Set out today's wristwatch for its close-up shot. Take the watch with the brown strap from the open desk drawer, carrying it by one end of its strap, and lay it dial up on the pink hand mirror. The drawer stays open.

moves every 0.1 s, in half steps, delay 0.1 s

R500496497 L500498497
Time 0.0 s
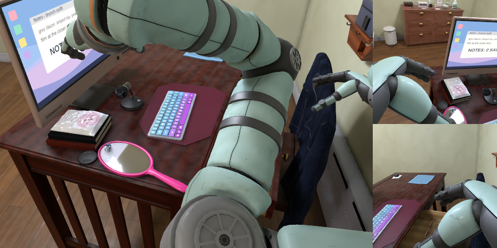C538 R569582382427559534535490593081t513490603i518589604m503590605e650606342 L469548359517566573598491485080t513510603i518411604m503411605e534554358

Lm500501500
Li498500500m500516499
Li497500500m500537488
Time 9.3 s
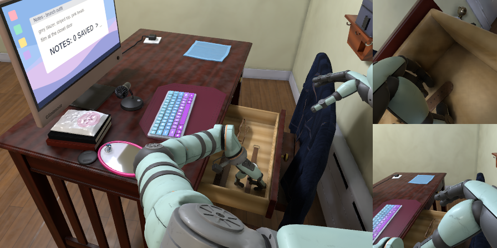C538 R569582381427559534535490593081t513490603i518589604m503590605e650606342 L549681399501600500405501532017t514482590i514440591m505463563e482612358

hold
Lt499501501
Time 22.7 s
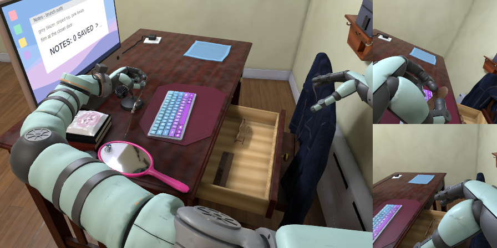C538 R569582382427560534535491593081t513490603i518589604m503590605e650606342 L473604432594534504503505400005t515475590i515450592m505463554e441583334

L529508473500532517500
L527508470502534516500
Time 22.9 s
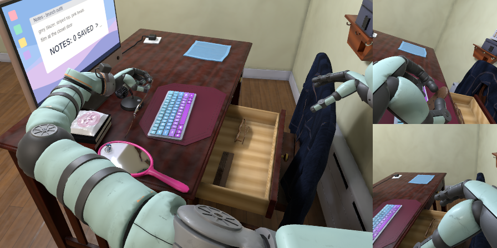C538 R569582382427560533535491593081t513490603i518589604m503590605e650606342 L475605430592538496493505400005t515475590i515450592m505463554e443583336

L525508466503534517500
L522508463504532516500
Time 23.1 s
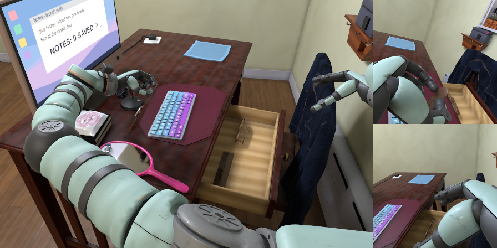C538 R569582382427560533535491593081t513490603i518589604m503590605e650606342 L479607426587545481477504403005t515475590i515450592m505463554e444582339

L516508460504534513500
L512510459506534514500
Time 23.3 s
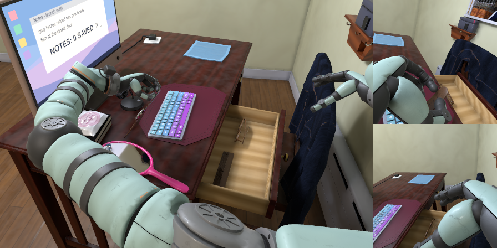C538 R569582382427560533535491593081t513490603i518589604m503590605e650606342 L481609421582550472465504406005t515475590i515450592m505463554e445582340

L509510456506534514500
L505510455506534514500
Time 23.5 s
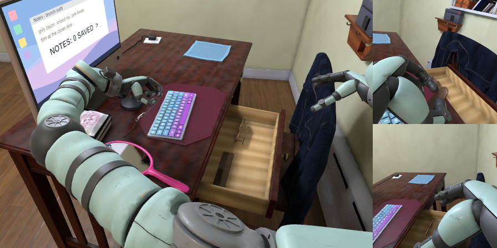C538 R569582382427560533535491593081t513490603i518589604m503590605e650606342 L481611417574556463453504412005t515475590i515450592m505463554e446581341

L501512453507534513500
L498512453509534511500
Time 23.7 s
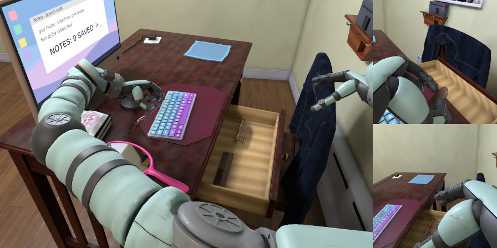C538 R569582382427560533535491593081t513490603i518589604m503590605e650606342 L481613412566560455441503419005t515475590i515450592m505463554e447581341

L494512452510534513500
L491514452511534511500
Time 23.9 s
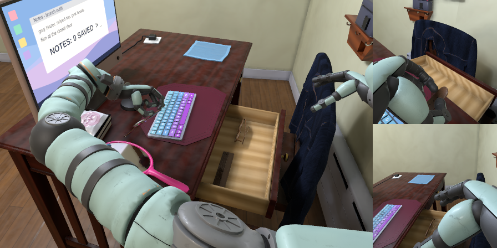C538 R569582382427560533535491593081t513490603i518589604m503590605e650606342 L481614408559563450434503425005t515475590i515450592m505463554e446580341

L487516453510532510500
L484516454511532511500
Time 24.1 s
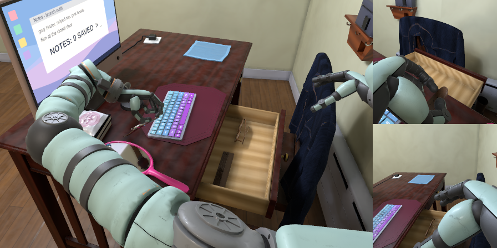C538 R569582382427560533535491593081t513490603i518589604m503590605e650606342 L479616403550568446425503435005t515475590i515450592m505463554e446579340

L478518454513534510500
L475520454514534508500
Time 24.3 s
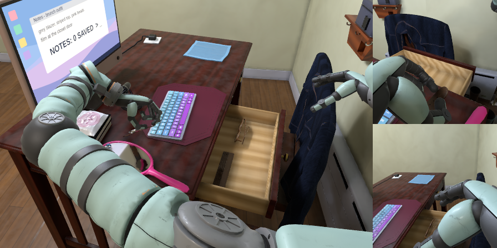C538 R569582382427560533535491593081t513490603i518589604m503590605e650606342 L476619396538573444415503447005t515475590i515450592m505463554e445578339

L473520456516532510500
L470522459516532510500
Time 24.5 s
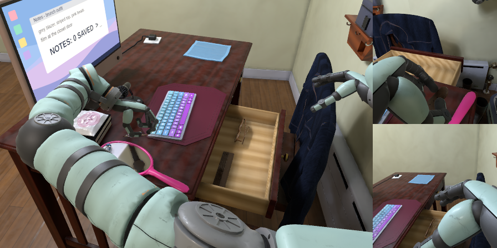C538 R569582382427560533535491593081t513490603i518589604m503590605e650606342 L472622392528578444409503459005t515475590i515450592m505463554e444578337

L468526461518530507500
L467530462521528507500
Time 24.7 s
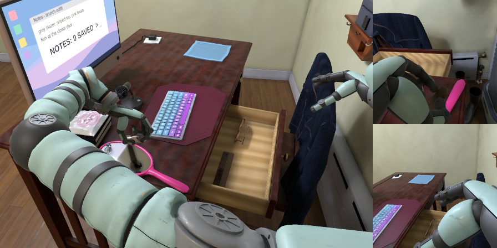C538 R569582382427559533535491593081t513490603i518589604m503590605e650606342 L468626388519582446405502470005t515475590i515450592m505463554e442577336

L466534464523526508500
L471540466527524507500
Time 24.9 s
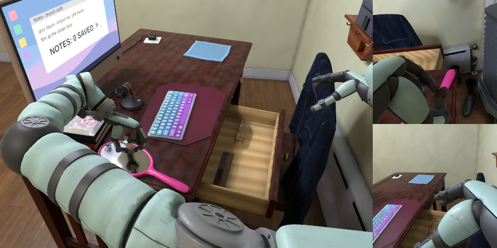C538 R569582382427560533535491593081t513490603i518589604m503590605e650606342 L464630384511587452402502480005t515475590i515450592m505463554e440576333

L483550469530516507500
L494554472533508507500
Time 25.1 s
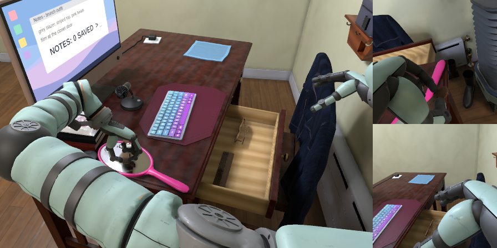C538 R569582382427559533535491593081t513490603i518589604m503590605e650606342 L461635381505592461401501489005t515475590i515450592m505463554e438575329

L503548477534502505500
L504542482533500504500
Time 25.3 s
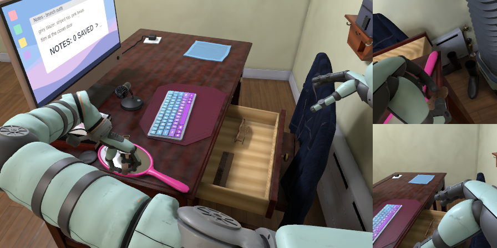C538 R569582382427559533535491593081t513490603i518589604m503590605e650606342 L460642378502596473400500491005t515475590i515450592m505463554e436574324

L503534489527500504500
L501526493521500504500
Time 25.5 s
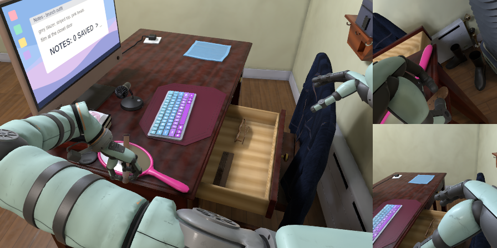C538 R569582382427559533535491593081t513490603i518589604m503590605e650606342 L461647377501599484400499491005t515475590i515450592m505463554e434572320

L501518496516500501500
L503510497511500500500
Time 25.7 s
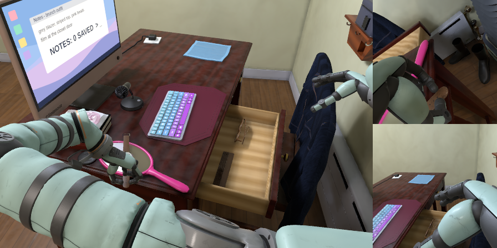C538 R569582382427559533535491593081t513490603i518589604m503590605e650606342 L461650377500600491400499491005t515475590i515450592m505463554e434571318

L503502497
L501498496
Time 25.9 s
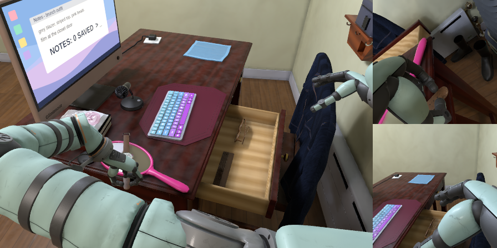C538 R569582382427560533535491593081t513490603i518589604m503590605e650606342 L461651377500600495400499491005t515475590i515450592m505463554e433571317

hold
hold
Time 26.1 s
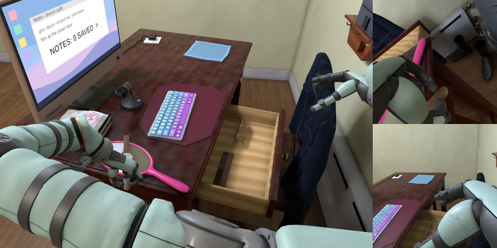C538 R569582382427560533535491593081t513490603i518589604m503590605e650606342 L461652377500600495400499491005t515475590i515450592m505463554e433571317

hold
hold
L501496499
L500498500
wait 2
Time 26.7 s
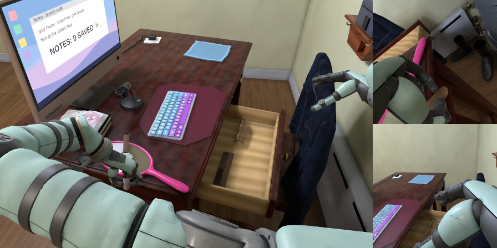C538 R569582382427559533535491593081t513490603i518589604m503590605e650606342 L460652377500600495400499491005t515475590i515450592m505463554e433571317

hold
Lt499498500i500502499
Lt499500500i500501500
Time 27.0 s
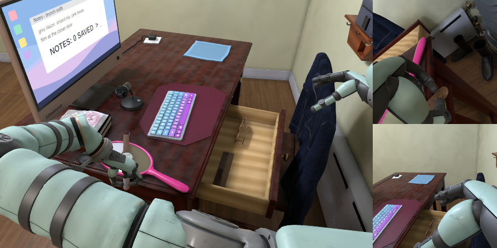C538 R569582382427560533535491593081t513490603i518589604m503590605e650606342 L460652377500600495400499491005t515475590i515450592m505463554e433571317

Lt500501500i500499500
Lt500502500i500498500
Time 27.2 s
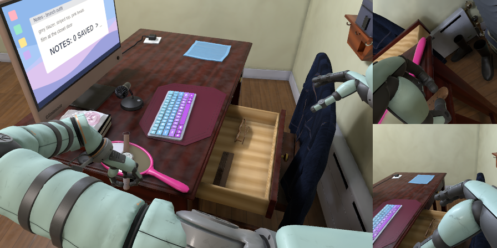C538 R569582382427560533535491593081t513490603i518589604m503590605e650606342 L460652377500600495400499491006t514475591i515450592m505463554e433571317

Lt500503500i500497500
Lt500504500i499494500m500500501
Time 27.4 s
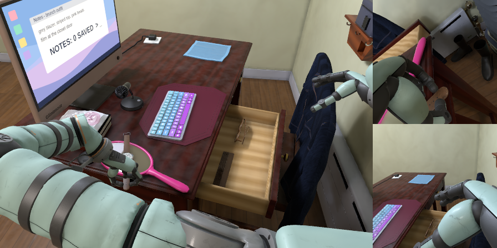C538 R569582382427560533535491593081t513490603i518589604m503590605e650606342 L460652377500600495400499491007t515476591i515449592m505463554e433571317

Lt500506500i499492500m500501505
Lt500503500i499493500m500501506
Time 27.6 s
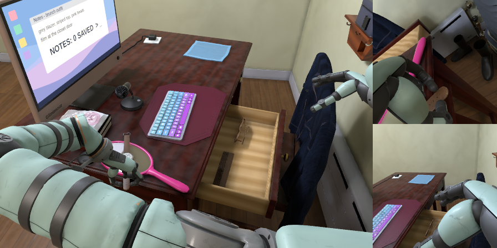C538 R569582382427560533535491593081t513490603i518589604m503590605e650606342 L460652377500600495400499491010t514478591i515447592m505463554e433571317

Lm500501506
Lm500499504
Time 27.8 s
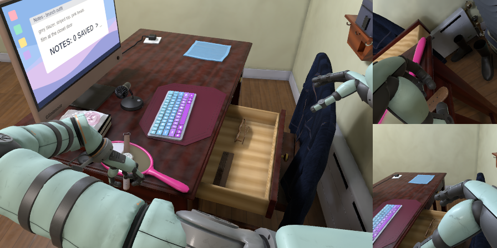C538 R569582382427560533535491593081t513490603i518589604m503590605e650606342 L460652377500600495400499491016t514481591i514442592m505464558e433571317

L503488497m500499503
L503472497
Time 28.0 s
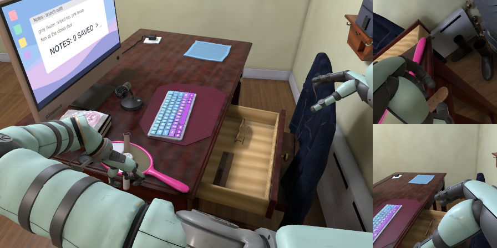C538 R569582382427560533535491593081t513490603i518589604m503590605e650606342 L460652377500600495400499491016t514481591i514440592m505464560e433571317

L501452496t499504500i499496500
L501434490
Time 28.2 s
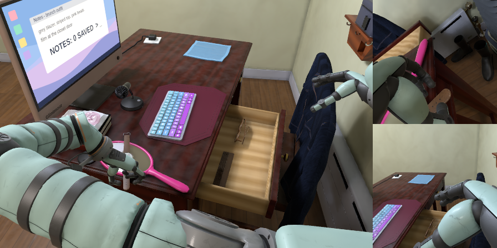C538 R569582382427560533535491593081t513490603i518589604m503590605e650606342 L461649377500600495400499491017t514481591i514440592m505463562e433570316

L501424479506500500500t499505500i499495500
L501420465516500501500t499508501i499492501
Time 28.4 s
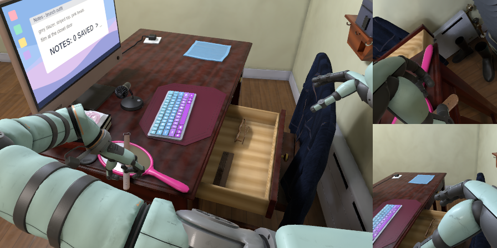C538 R569582382427560533535491593081t513490603i518589604m503590605e650606342 L461645377500600495400499491019t514483591i514438592m505463562e433566314

L504422453521500501500
L504428448523500500500
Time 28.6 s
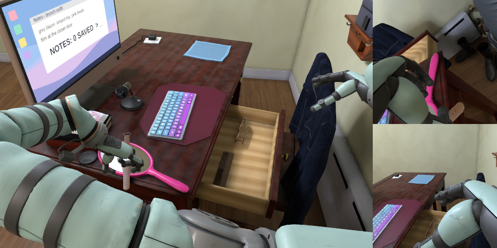C538 R569582382427560533535491593081t513490603i518589604m503590605e650606342 L460634373499600501400499491025t513487591i513434592m505463562e434558307

L501442453518500498500
L500458466513500498500e509472453
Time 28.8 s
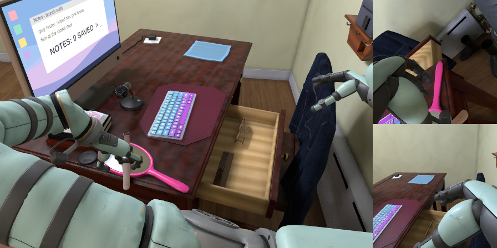C538 R569582381427559533535491593081t513490603i518589604m503590605e650606342 L461626368498599510400499490032t513491592i513430593m505463562e436549299

L501476482507500499500
L503490491
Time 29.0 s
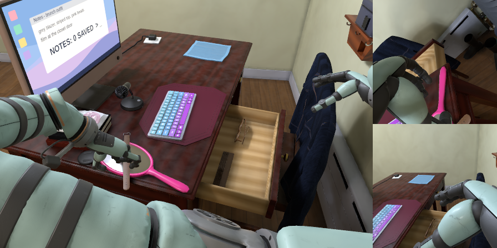C538 R569582381427559534535491593081t513490603i518589604m503590605e650606342 L461621364499599515400500490032t513492592i513430593m505463562e438546293

hold
hold
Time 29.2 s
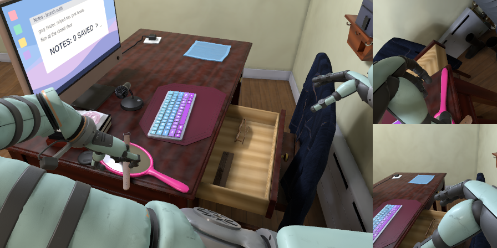C538 R569582382427559533535491593081t513490603i518589604m503590605e650606342 L461620363499599517400501490032t513492592i513430593m505463562e438545291

hold
L500496497
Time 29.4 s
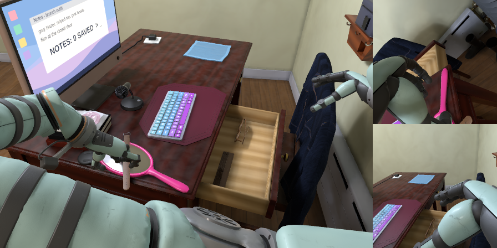C538 R569582382427560533535491593081t513490603i518589604m503590605e650606342 L461620363499599516400501490032t513492592i513430593m505463562e438545291

hold
hold
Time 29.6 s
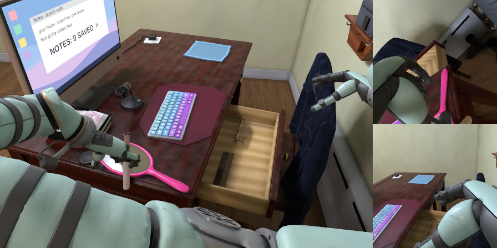C538 R569582382427559533535491593081t513490603i518589604m503590605e650606342 L461620363499599516400501490032t513492592i513430593m505463562e438545291

hold
hold
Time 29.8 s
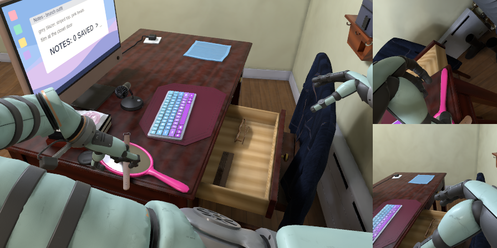C538 R569582382427560533535491593081t513490603i518589604m503590605e650606342 L461620363499599516400501490032t513492592i513430593m505463562e438545291

hold
hold
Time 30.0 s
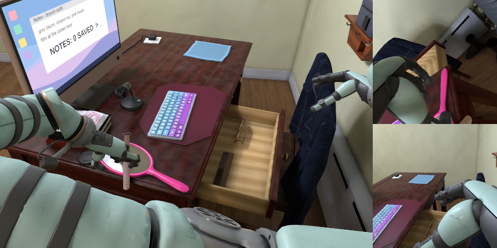C538 R569582382427560533535491593081t513490603i518589604m503590605e650606342 L461620363499599516400501490032t513492592i513430593m505463562e438545291

hold
hold
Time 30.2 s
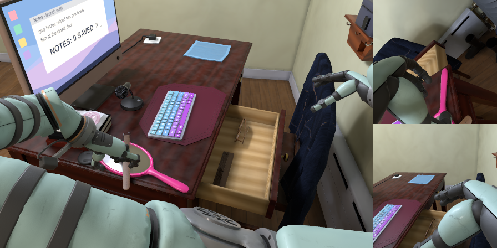C538 R569582382427560533535491593081t513490603i518589604m503590605e650606342 L461620363499599516400501490032t513492592i513430593m505463562e438545291

hold
hold
